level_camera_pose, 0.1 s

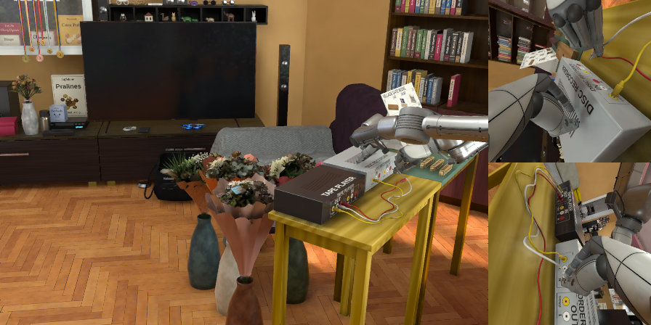R 623 715 1967, -36 80 48, -91 -18 -38, 0, tips 17 41 134, 18 62 136, 7 48 68, -11 46 60. L 482 682 2002, -43 82 38, -67 0 -74, 7, tips 16 -34 135, 17 -67 135, 6 -47 80, -11 -44 71. Base. Camera 795, 0 33 94, 100 -1 0
R656679742464580548409482462000t500500500i500500500m500500500r500500500 L620671751457582538433500426007t500500500i500500500m500500500r500500500 B500500500

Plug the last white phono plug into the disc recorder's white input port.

R654681740457580541417483447000t506534483i506464481m500500501 Lr500500499
